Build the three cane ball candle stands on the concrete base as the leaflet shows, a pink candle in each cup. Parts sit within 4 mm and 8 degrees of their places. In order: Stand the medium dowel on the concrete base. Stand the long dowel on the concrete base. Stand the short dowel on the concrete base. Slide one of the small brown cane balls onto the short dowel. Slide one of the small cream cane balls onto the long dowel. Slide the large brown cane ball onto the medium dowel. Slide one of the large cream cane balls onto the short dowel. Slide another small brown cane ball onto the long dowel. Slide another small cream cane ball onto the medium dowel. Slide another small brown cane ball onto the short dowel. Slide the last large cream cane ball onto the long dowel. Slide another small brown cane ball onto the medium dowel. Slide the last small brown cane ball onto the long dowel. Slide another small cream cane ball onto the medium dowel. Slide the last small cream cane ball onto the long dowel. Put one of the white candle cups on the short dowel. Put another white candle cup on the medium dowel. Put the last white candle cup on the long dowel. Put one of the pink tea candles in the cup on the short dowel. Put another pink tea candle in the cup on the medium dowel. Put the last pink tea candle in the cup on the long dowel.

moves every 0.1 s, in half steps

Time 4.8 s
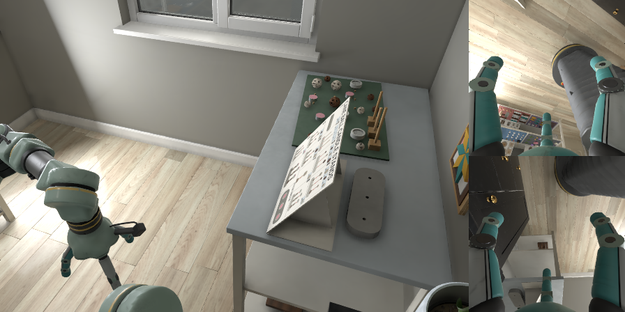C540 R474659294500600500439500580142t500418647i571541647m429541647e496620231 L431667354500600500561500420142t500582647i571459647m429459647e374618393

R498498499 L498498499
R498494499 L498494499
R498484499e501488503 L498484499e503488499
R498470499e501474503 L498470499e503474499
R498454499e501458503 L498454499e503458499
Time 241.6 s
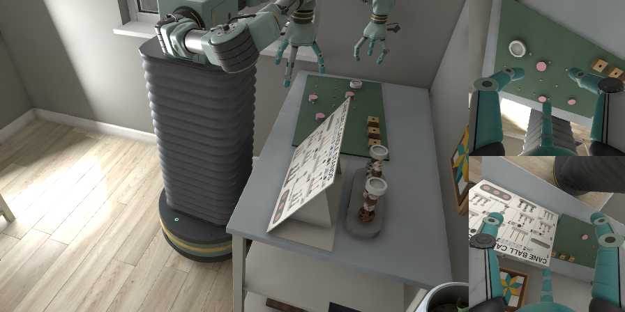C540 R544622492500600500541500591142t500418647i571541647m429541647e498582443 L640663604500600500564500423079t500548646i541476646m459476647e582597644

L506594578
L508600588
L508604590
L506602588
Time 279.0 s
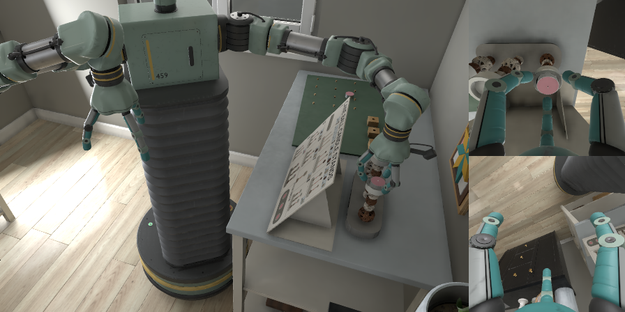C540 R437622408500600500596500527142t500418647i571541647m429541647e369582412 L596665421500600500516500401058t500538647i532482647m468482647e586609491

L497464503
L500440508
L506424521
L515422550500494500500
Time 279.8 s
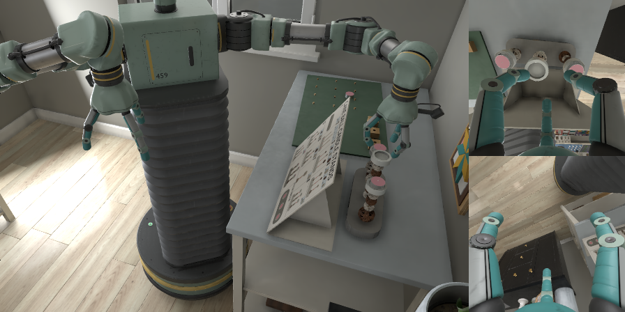C540 R437622408500600500596500527142t500418647i571541647m429541647e369582412 L603648441500600499527499404063t500540646i535480647m466480646e591601507

L537496631500478500500
L535502631502478501500
L531508632502478501500
L531512632502478499500
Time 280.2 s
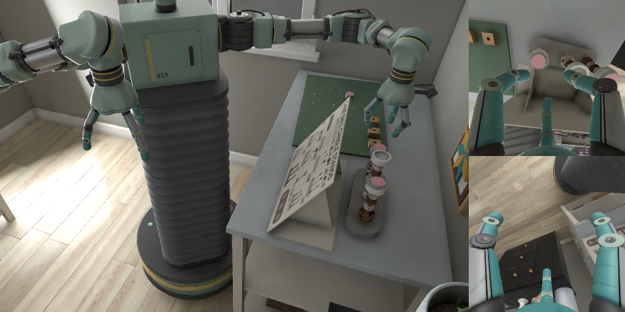C540 R437622408500600500596500527142t500418647i571541647m429541647e369582412 L610649463500600500539500408063t500540646i535480647m466480646e593602528

L529514633500480500500
L528516633500480500500
L528518633500480500500
L527522631500480500500
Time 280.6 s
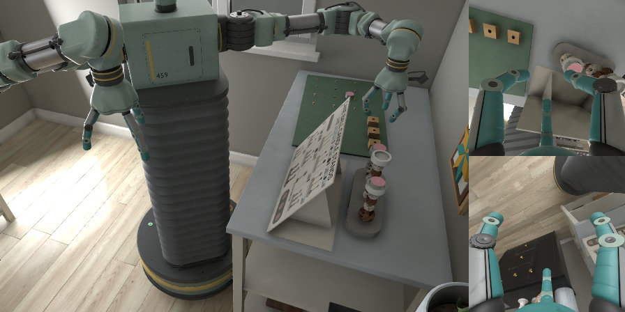C540 R437622408500600500596500527142t500418647i571541647m429541647e369583412 L615653486500600500550499413063t500540646i535480647m466480646e590603549

L525524632500480500500
L523526633500480500500e465506594
L523526633500480500500e460506589
L521528631500480500500e458508584
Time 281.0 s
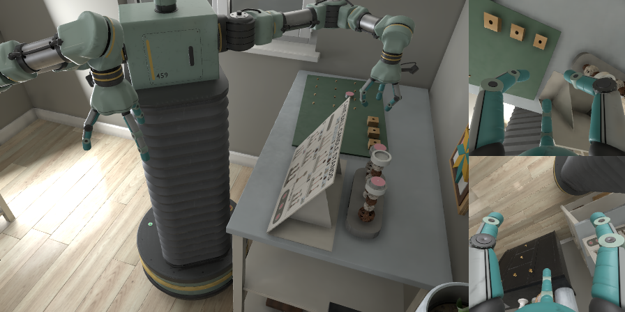C540 R437622408500600500596500527142t500418647i571541647m429541647e369583412 L620658509500600499560499420063t500540646i535480647m466480646e583604567

L521530631502482499500e457506578
L519532632502482499500e452510569
L519532632500482500500e453512564
L519534632500480500500e454514560
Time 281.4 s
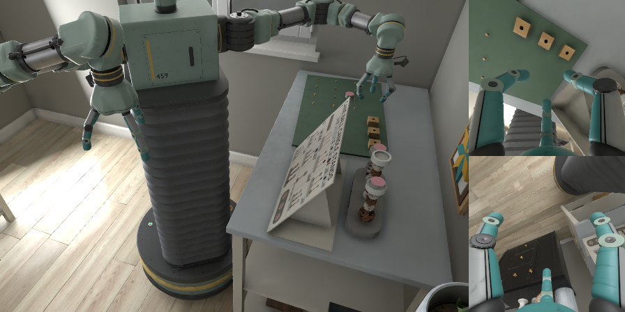C540 R437622408500600500596500527142t500418647i571541647m429541647e369583412 L623663529500600500568500426063t500540646i535480647m466480646e575605581

L516534630500480500500e456512553
L514538631502482499500e459516546
L514538631500482500500
L514538629500482500500
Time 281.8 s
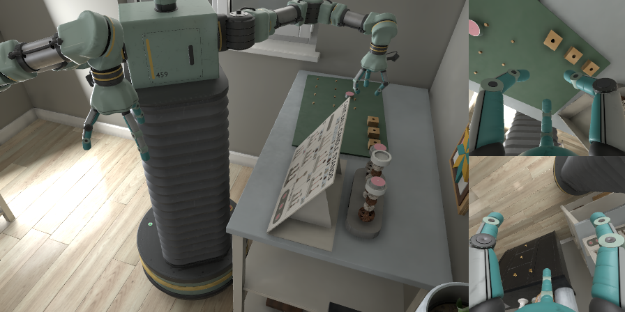C540 R437622408500600500596500527142t500418647i571541647m429541647e369582412 L626671554500600500576500435063t500540646i535480647m466480646e567608590

L512540629499482498500
L511542627501482498500e473524524
L510544630501482498500
L509548628500482500500
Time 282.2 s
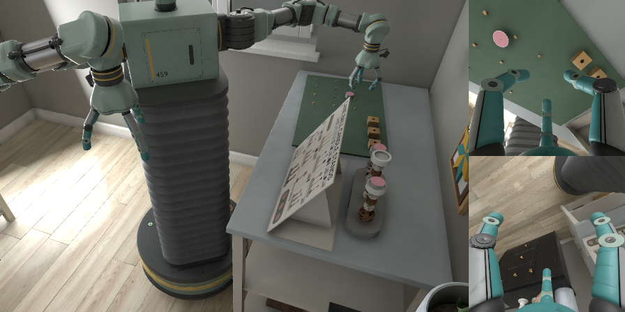C540 R437622408500600500596500527142t500418647i571541647m429541647e369582412 L629679576500600500583500444063t500540646i535480647m466480646e562611595

L507550627500482500500
L507554625500482500500
L505558619502482499500e507540488
L503558605501486498500
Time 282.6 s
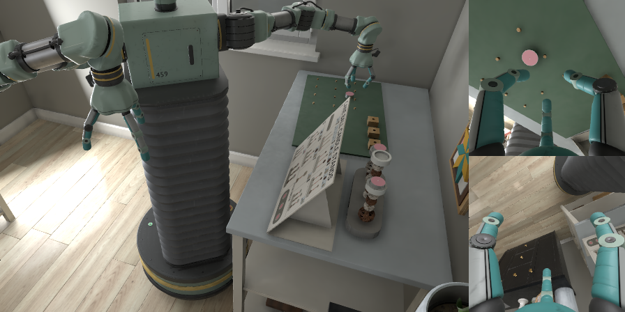C540 R437622408500600500596500527142t500418647i571541647m429541647e369582412 L630688595499600499588500452063t500540646i535480647m466480646e561616594

L501558587501490498500
L499546558
L499536533502498499500
hold
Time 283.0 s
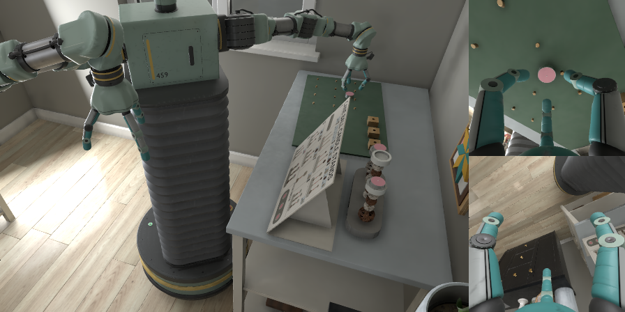C540 R437622408500600500596500527142t500418647i571541647m429541647e370583412 L630698607500600500590500456063t500540646i535480647m466480646e563622591

L499508504
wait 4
L498496501
hold
L498496501
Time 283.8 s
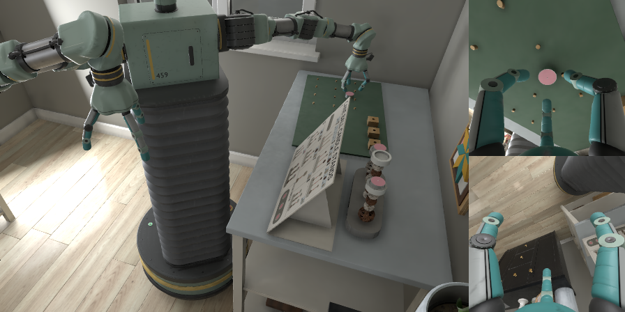C540 R437622408500600500596500527142t500418647i571541647m429541647e369583412 L631698607500600500590500456063t500540646i535480647m466480646e564623590

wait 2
L498520501t500495500i495502500m504502500
L498542499
L498550499t500495500i495502500m504502500
L498540499t500495500i496503500m504502500
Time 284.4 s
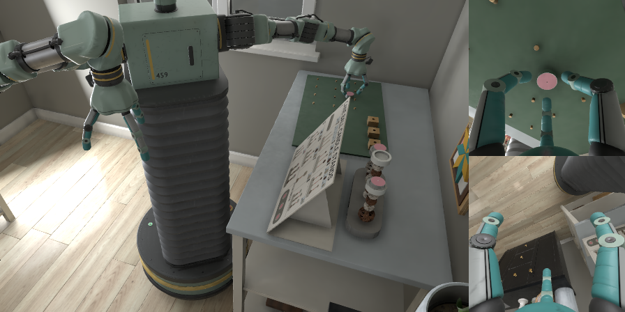C540 R437622408500600500596500527142t500418647i571541647m429541647e370583412 L631704607500600500590500457054t500535646i530482647m469482646e565627587

L498522501t500495500i496503500m504502500
Lt500495500i496503500m504502500
Lt500495500i495502500m504502500
Lt500496500i495502500m503502500
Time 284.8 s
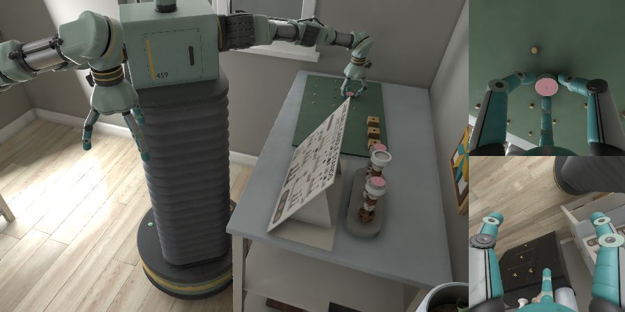C540 R437622408500600500596500527142t500418647i571541647m429541647e369583412 L631707607500600500590500456045t500530646i527485647m473484646e566629586

Lt500496500i495502500m503502500
Lt500496500i496503500m503502500
Lt500496500i496503500m503502500
Lt500495500i496503500m503502500
L496494501t500498499i497502498m502502499
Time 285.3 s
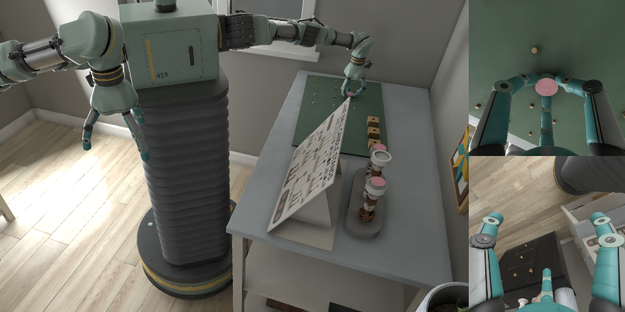C540 R437622408500600500596500527142t500418647i571541647m429541647e370583412 L631707607500600500590500456035t500524647i521487647m476486647e566628586

L496488501t500494498i492505496m508505497
L496476501t500490495i487508493m513508494
L498460499t500489495i486508493m514508494
L495440483500502500500i487508494
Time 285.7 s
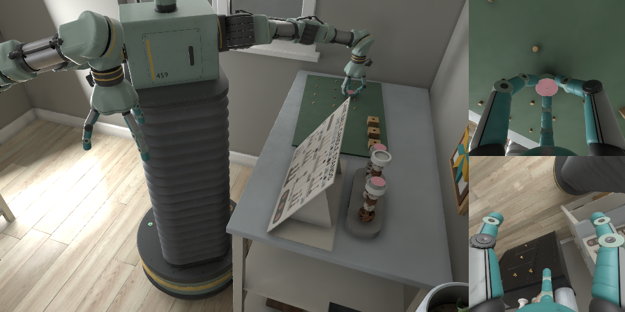C540 R437622408500600500596500527142t500418647i571541647m429541647e370583412 L631704607500600500590500457032t500523646i520488646m477487646e565626588

L493424458500504500500e475456538
L488418425500510500500e467454540
L484420401500516500500e473458532
L481426383500520500500
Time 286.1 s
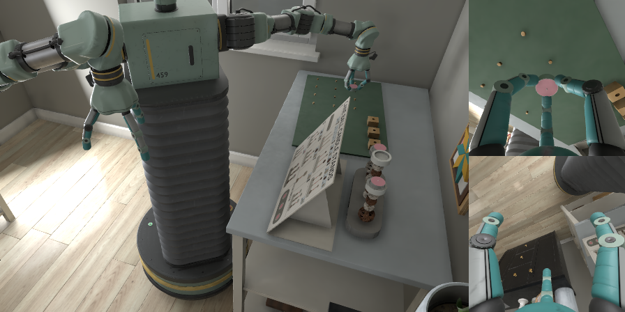C540 R437622408500600500596500527142t500418647i571541647m429541647e369582412 L630693598500600501588500453032t500523646i520488646m477487646e560619595

L481432377498522501500
L480438373498522501500
L480440373498522501500e516468491
L478442371498522501500e524476483
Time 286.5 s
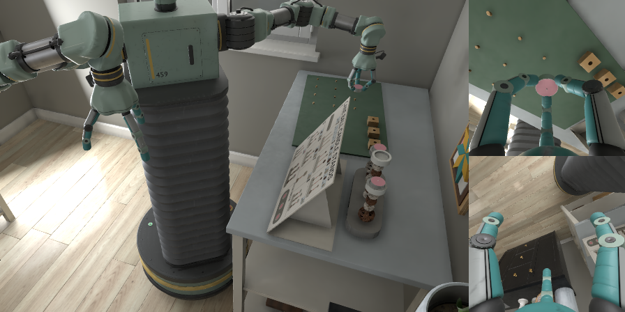C540 R437622408500600500596500527142t500418647i571541647m429541647e370582412 L627681577501600501582500442032t500523646i520488646m477487646e560612596

L478444371498522501500e527478478
L478444371498522501500e535476470
L478448371501522502500e543480459
L477448369501522502500
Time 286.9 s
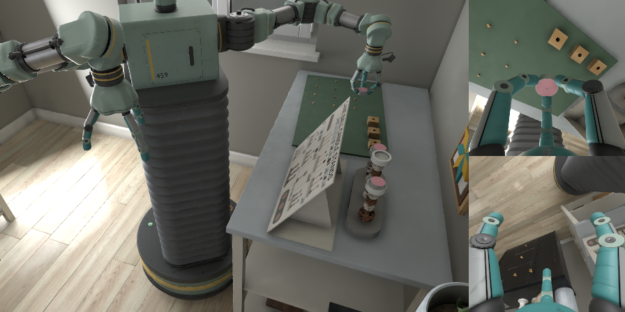C540 R437622408500600500596500527142t500418647i571541647m429541647e370583412 L623671552501600500572500431032t500523646i520488646m477487646e565608592

L477448369498522501500
L477452369498522501500
L475452370498522501500e555488434
L475452368500522500500e558492422
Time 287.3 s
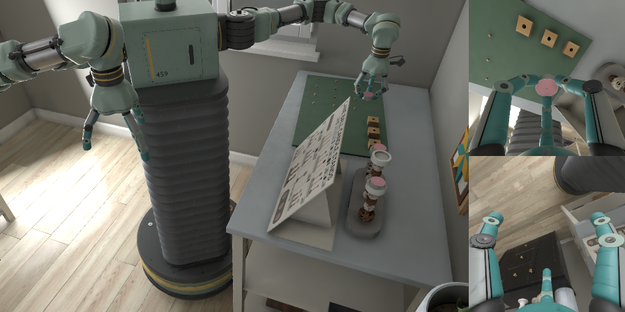C540 R437622408500600500596500527142t500418647i571541647m429541647e369582412 L620663529500600500562500422032t500523646i520488646m477487646e574604582

L475452368500522500500e556496417
L475452368500522500500
L475452368498522501500
L475454370498522501500
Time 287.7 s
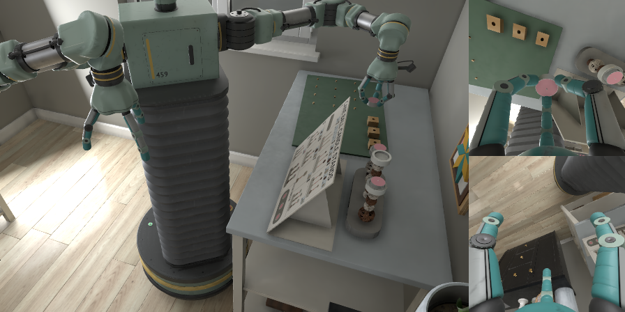C540 R437622408500600500596500527142t500418647i571541647m429541647e369582412 L616655505500600500552500414032t500523646i520488646m477487646e583603567

L475456368500524500500
L473456369500524500500
L472458367500524500500
L472460367498524501500
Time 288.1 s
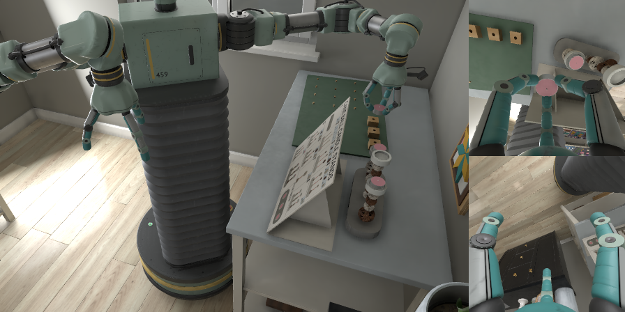C540 R437622408500600500596500527142t500418647i571541647m429541647e369582412 L613649485500600500541500409032t500523646i520488646m477487646e590602548

L472462367500524500500
L472466367500524500500
L471470367499524498500
L473482377498522499500
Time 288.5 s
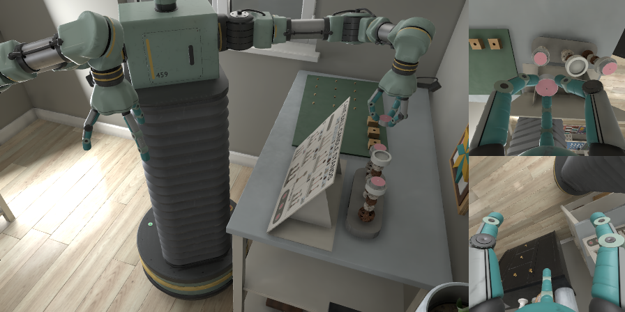C540 R437622408500600500596500527142t500418647i571541647m429541647e369582412 L608643459500600501525501403032t500523646i520488646m477487646e593602525

L475496393498520499500i487507494
L483510428
L489518459500506500500
L494514485
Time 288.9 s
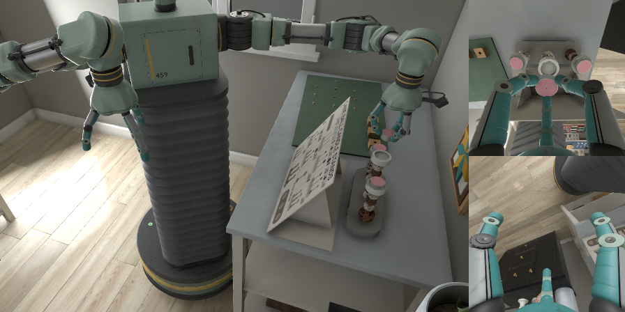C540 R437622408500600500596500527142t500418647i571541647m429541647e369582412 L605644443500600500517500401032t500523646i520488646m477487646e592602511

L495506497t500492497i489506496m511506495
Lt500494498i492504497m509505496
hold
Li491505497
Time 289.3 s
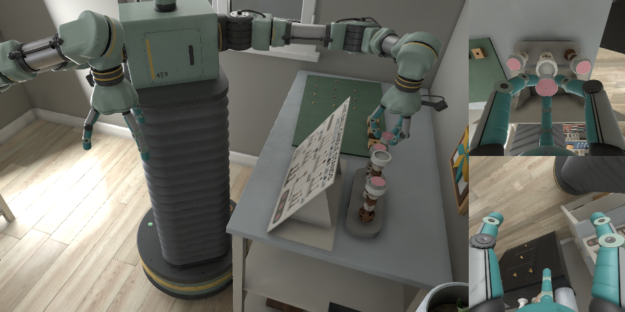C540 R437622408500600500596500527142t500418647i571541647m429541647e369582412 L605645443500600500516500401033t500523646i520488646m477487646e592602510

L498500501
L501512502
L501526502
L501546502
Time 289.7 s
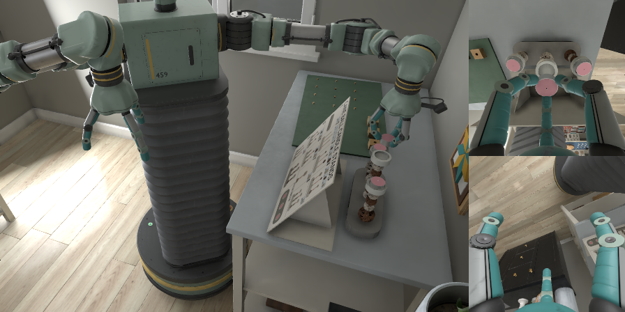C540 R437622408500600500596500527142t500418647i571541647m429541647e369582412 L605647443500600500516500401033t500523646i520488647m477487646e592603510

L498556501
L498550501
L496536501
L497516503
